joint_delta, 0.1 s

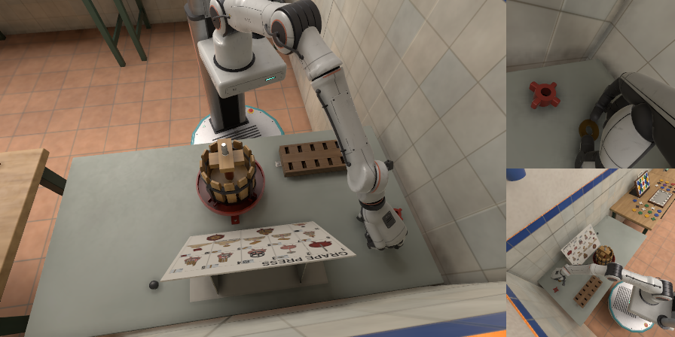R joints -9 65 61 14 22 -27, 862 179 1, -2 5 -100, 96 26 -1, 16, tips 24 39 155, 25 91 157, 9 61 94, -14 57 84, -30 58 75. Torso joints 501. Base. Camera 883 -268 806, -44 19 -88, 39 92 0

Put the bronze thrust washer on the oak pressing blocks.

R500499502501499499485t501507498i501493498m500500497r499501497l500501498 B500500500
